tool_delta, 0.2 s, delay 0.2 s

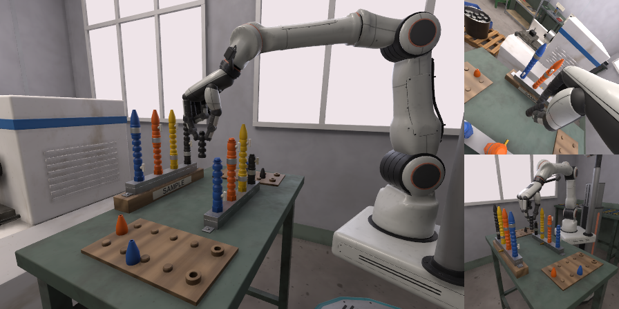R -92 77 683, -1 100 -1, -95 -1 31, 7, tips 22 45 176, 23 84 178, 10 64 89, -15 61 80, -31 60 73. Base. Camera 1108, 0 20 98, 100 -1 0

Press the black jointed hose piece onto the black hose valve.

R423436481501499500493t502517495i503484494m500499500r500501500l501500500 B500500500
